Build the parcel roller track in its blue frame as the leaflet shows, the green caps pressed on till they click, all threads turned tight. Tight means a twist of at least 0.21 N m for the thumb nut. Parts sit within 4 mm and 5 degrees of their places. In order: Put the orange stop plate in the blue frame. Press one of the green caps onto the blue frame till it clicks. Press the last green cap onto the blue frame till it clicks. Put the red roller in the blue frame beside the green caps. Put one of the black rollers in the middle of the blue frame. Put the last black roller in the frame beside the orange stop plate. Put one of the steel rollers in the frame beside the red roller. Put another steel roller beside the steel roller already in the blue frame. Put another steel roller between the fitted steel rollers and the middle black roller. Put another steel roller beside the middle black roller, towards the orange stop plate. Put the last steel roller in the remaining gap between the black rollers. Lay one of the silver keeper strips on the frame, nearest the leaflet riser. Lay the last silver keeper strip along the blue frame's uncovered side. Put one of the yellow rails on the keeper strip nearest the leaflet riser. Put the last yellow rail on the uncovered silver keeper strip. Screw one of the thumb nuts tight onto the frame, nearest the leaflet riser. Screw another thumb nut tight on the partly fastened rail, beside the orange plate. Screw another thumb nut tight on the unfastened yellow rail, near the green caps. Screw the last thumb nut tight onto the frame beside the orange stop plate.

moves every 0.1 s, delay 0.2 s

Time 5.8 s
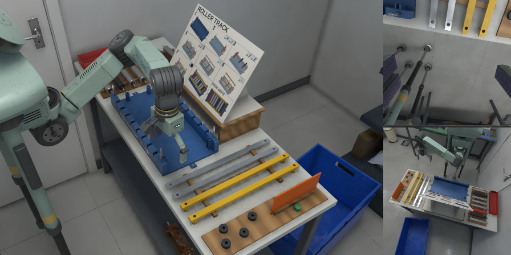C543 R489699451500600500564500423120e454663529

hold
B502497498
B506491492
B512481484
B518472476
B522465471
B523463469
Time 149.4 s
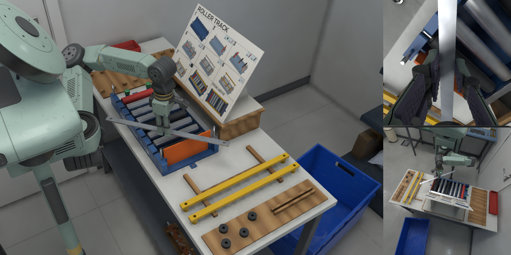C543 R482726502501600500533500594019e407685543

R466500524500519501500e450495477
R467499524500519501500e455501478
R468500525500519500500e459506478
R469500525500519500500e461502475
R470500523500519500500e465496472
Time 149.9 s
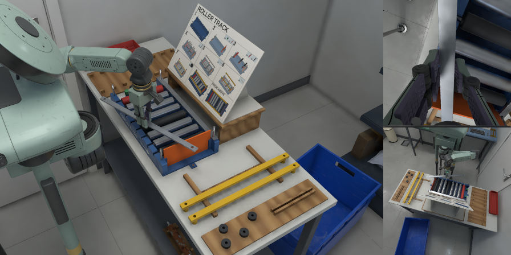C543 R464726514500600499564500577019e380684533

R473501520501517501500e471494474
R478502518501514501500e477495478
R484504513500510501500e485501487
R489505509500506500500e491506493
R494503505501503500500
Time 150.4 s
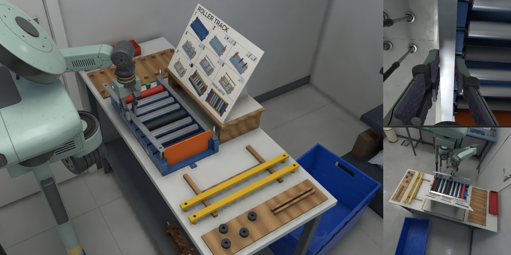C543 R450727524500600500584500555019e363684520

R498501501
hold
hold
R506500503
R512500506
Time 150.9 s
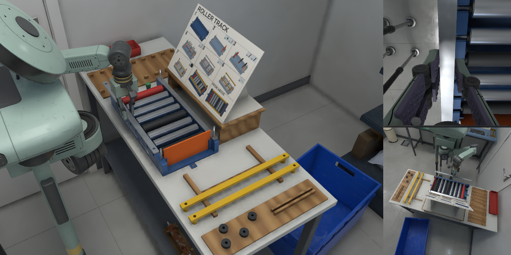C543 R448728526500600500586500552019e360686518

R513501507
R510501506
R506500504
R504500502
R502501501
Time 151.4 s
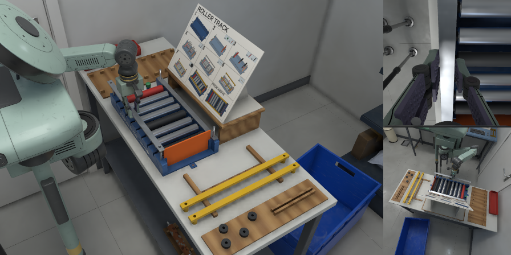C543 R453729529500600500586500552019e364685522

R500504500
R499506500
R500506500
hold
hold
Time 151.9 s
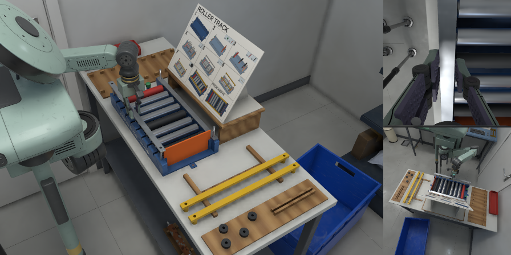C543 R453730529500600500586500552019e365685523

hold
R500507500
R500513500
R501512498
R501505498
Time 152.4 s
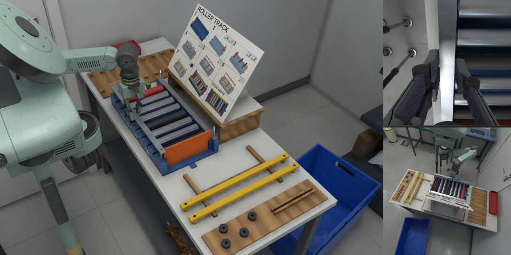C543 R454733529500600500586500552019e365686523

R499501498
R497501499
R497501501
R498500503499500500500
R501500503
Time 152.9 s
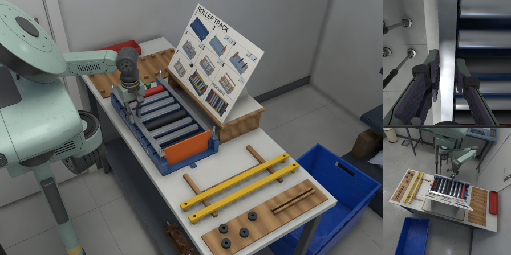C543 R453735529500600501586499551019e364688523

R503500502
R503500500
R502499498
R501499498
R499499500
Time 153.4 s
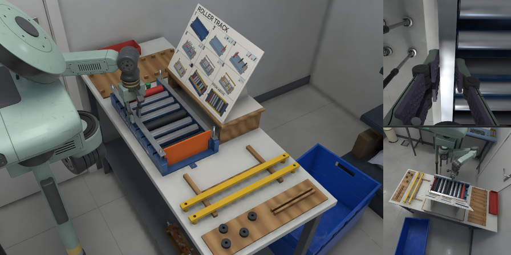C543 R454736529500600499586500551019e365688524

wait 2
R500500500
hold
R500501500
R500507500
R500514500
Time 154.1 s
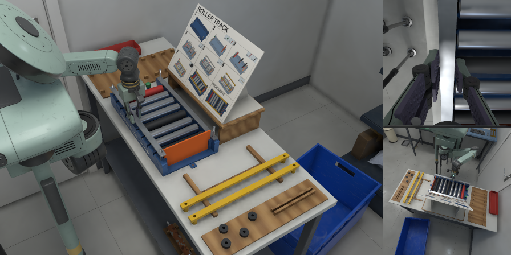C543 R454736529500600500586500551019e364688523

R500517500
R500516500
R500511500
R500507500
hold
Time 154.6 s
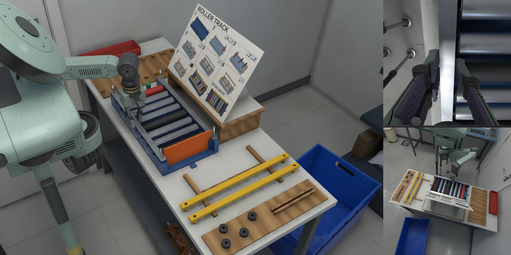C543 R454742529500600500586500551019e364691524

hold
R500501500
hold
R500500500
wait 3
R500500500500500500510
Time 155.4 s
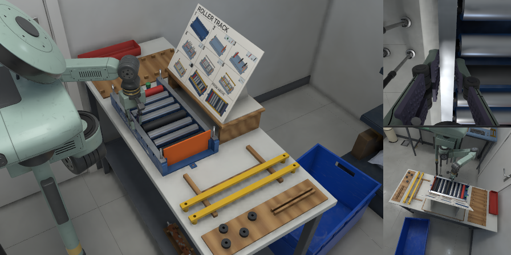C543 R453744529500600500586500551019e364692524

R500500500500500500507
hold
hold
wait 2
R501487499
R503473497500498500503
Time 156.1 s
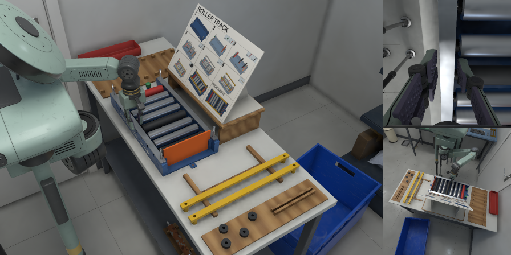C543 R453744529500600500586500551027e364692524

R512467489500493500500
R521469480500487500500
R528478473500483501500
R530488471500482500500
R532495469499481500500e536481515
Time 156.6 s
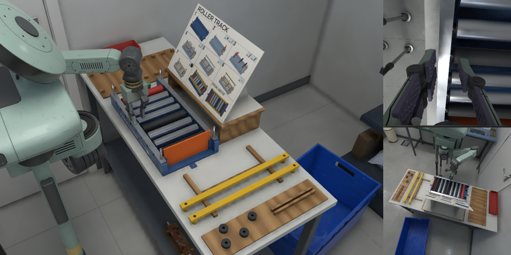C543 R457733526500600500582500557030e368683525

R533499469499480500500e541497523
R535500469500480499500e547502525
R534501471500481499500e548503522
R536501471500480499500e553503520
R537502472499480500500e554500515
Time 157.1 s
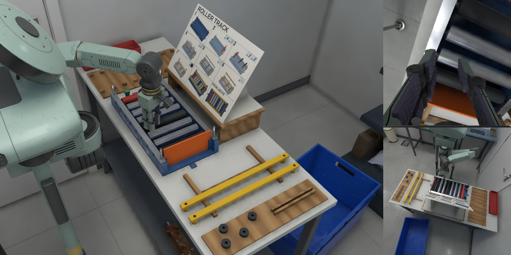C543 R475729509499600500556500583030e388675534

R538502473499480500500e555499511
R539501473500480499500e556501508
R541502474500480499500e559507506
R541502475500481499500e556504500
R544503476500481499500e558507497
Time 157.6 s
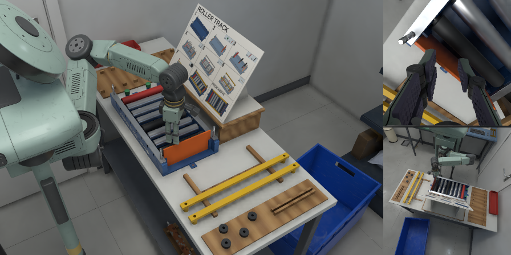C543 R494729495499600500523500597030e417675541

R544503476500481499500e554503492
R547504477500480499500e552499488
R547503479500480499500e552506486
R548504479500480499500e550508484
R548507480500481499500e546503480
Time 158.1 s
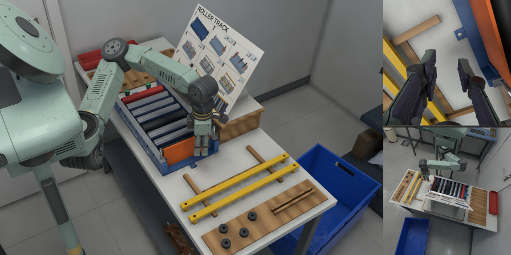C543 R517731482499600500489500599030e447676539

R548511480500481499500
R544517482500483499500
R534524486500486499500
R522528492500491499500
R511525496
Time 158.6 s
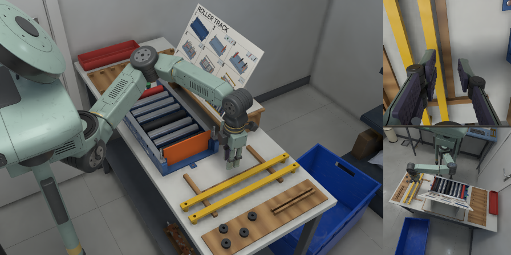C543 R541736471499600500456500590030e471679528

R504519499500499499500
R500511501
hold
hold
hold
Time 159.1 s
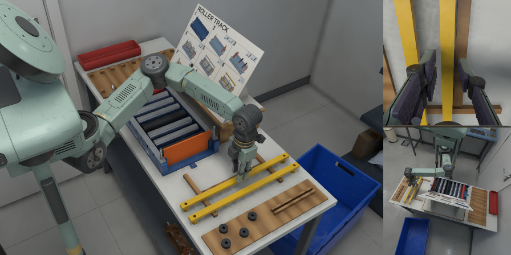C543 R547747469499600500449500586030e477683526

R501507500500499500500
R501513500
R500516500
R500513500
R500509500
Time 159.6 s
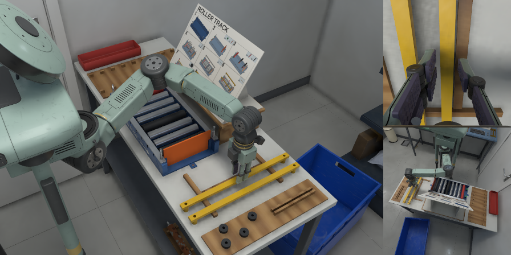C543 R547749469500600500448500586030e477684526

R500505500
R500502500
hold
R500500500500500499479
hold
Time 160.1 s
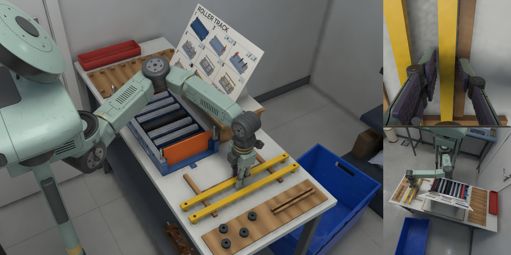C543 R547754469500600500448500586030e477686526

R500500500500500500500
hold
R500500500
hold
hold
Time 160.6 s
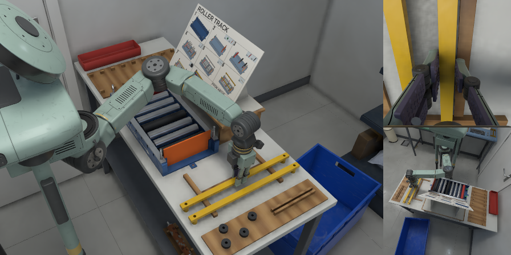C543 R547754469500600500448500586020e477686526

hold
R499486501
R496472503500502500500
R488461508500506500500
R478460514500511500500
R471464521500515500500
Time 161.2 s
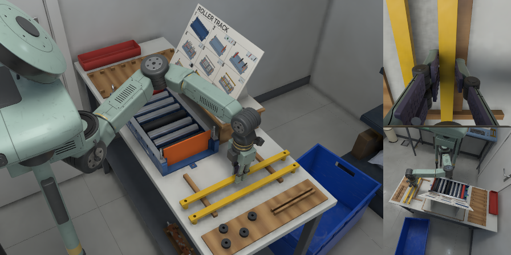C543 R547748470500600500449500586020e476684527

R465469525500517501500e464494519
R462474528500519501500
R462477528500519501500
R464479529500519501500
R466480529500519501500
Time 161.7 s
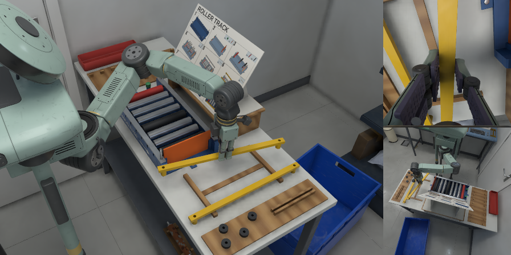C543 R532731480501600500473501596020e459678535

R468481532500520501500
R470483531500519501500
R472485533501519501500
R474486534501519501500e461497505
R476487536500519501500e461492501
